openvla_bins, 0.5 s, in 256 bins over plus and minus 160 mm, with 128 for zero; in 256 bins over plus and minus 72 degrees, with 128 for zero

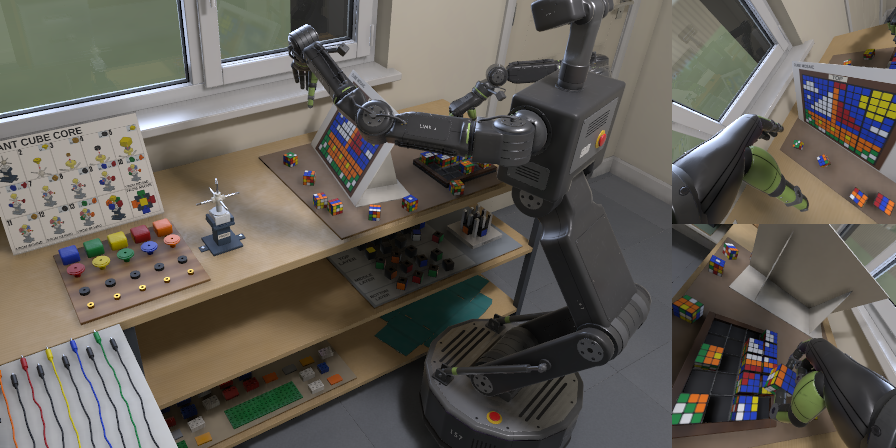R 416 -310 2145, -3 81 59, -99 7 -14, 18, tips 17 24 107, 17 70 107, 7 45 63, -10 42 56, -22 41 51. L -71 -368 1805, -2 81 59, -1 59 -81, 96, tips 15 12 123, 21 -106 124, 4 -106 125, -13 -107 122, -28 -104 102. Base. Camera 1086, 3 -82 -58

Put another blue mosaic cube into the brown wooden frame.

173 159 114 129 98 107 7 128 128 128 128 128 128 128 128 128 128 128 128 128 128 128 128 128 128 128 128 128 255 128 128 128 128 128 128 128 128 128 128 128 128 128 128 128 128 128 128
